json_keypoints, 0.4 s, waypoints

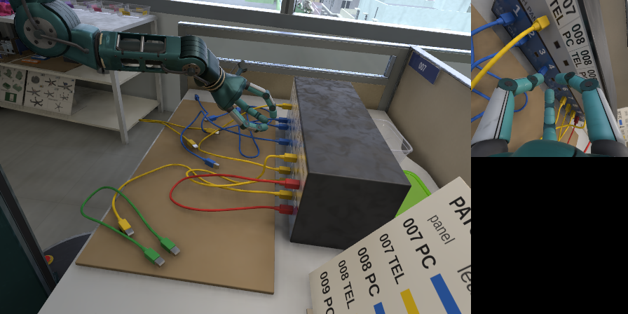R 506 -212 105, 61 -57 -54, -39 -82 42, 24, tips 0 -20 153, 18 10 153, -18 10 152. Base. Camera 35 -687 442, 52 64 -57, 81 -59 7
{"arm": {"points": [432.6, -142.7, 170.1, 514.8, -193.4, 95.6, 497.4, -229.6, 114.1], "thumb": [0.0, -20.2, 152.5], "index": [17.8, 10.2, 152.6], "middle": [-17.7, 10.2, 152.3]}, "base": [0.0, 0.0, 0.000]}

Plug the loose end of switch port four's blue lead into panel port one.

{"arm": {"points": [342.0, -96.2, 180.8, 391.9, -150.4, 83.6, 364.5, -182.1, 97.2], "thumb": [0.0, -20.3, 152.5], "index": [17.9, 10.2, 152.6], "middle": [-17.9, 10.2, 152.3]}, "base": [0.2, 0.0, 0.000]}
